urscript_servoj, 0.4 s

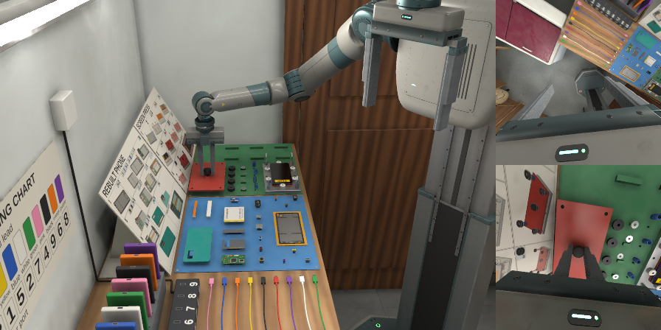R joints -14 50 22 83 -129 88 -73, 346 -713 39, 1 0 -100, -80 60 -1, 27. L joints 116 37 -88 112 -64 98 -102, 500 151 562, 0 0 -100, 0 -100 0, 128. Torso joints 938. Base. Camera 1152 577 843, -54 -70 -46, -79 62 -2
servoj([-0.2450, 0.8640, 0.3816, 1.4407, -2.2549, 1.5293, -1.2714]) # right
rq_move(201) # right
servoj([2.0217, 0.6446, -1.5314, 1.9560, -1.1168, 1.7150, -1.7885]) # left
rq_move(0) # left
set_torso([0.938])
set_base([0.000, 0.000, 0.0000])

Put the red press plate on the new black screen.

servoj([-0.4812, 0.8263, 0.6050, 1.7730, -2.2096, 1.6720, -1.1594]) # right
rq_move(255) # right
servoj([2.0216, 0.6483, -1.5310, 1.9604, -1.1170, 1.7140, -1.7879]) # left
set_base([0.000, 0.000, 0.0003])
